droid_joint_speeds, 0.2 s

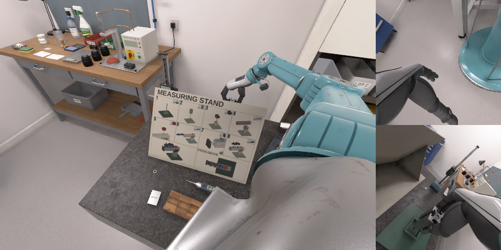R joints -5 74 10 56 109 -64 -66, 359 -664 999, 0 0 -100, 94 35 0, 33, tips 15 22 124, 21 70 125, 4 70 125. L joints -26 30 -32 64 -1 -17 43, 9 325 582, -47 0 -88, -88 0 47, 96, tips 15 12 123, 21 -106 124, 4 -106 125. Torso joints 416. Base. Head -48 45. Camera 90 -61 1475, 47 -53 -71, -74 -67 0

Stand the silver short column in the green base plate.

[0.56, -0.31, -0.44, -0.38, -0.19, 0.04, -0.30, 0.81, 0.000, 0.000, 0.000, 0.000, 0.000, 0.000, 0.000, 0.000, 0.000, 0.00, 0.00, 0.00, 0.00, 0.00, 0.00, 0.00, 0.00, 0.000, 0.000, 0.000, 0.000, 0.000, 0.000, 0.000, 0.000, 0.000, 0.000, 0.000, 0.000, 0.00, 0.00, 0.00]
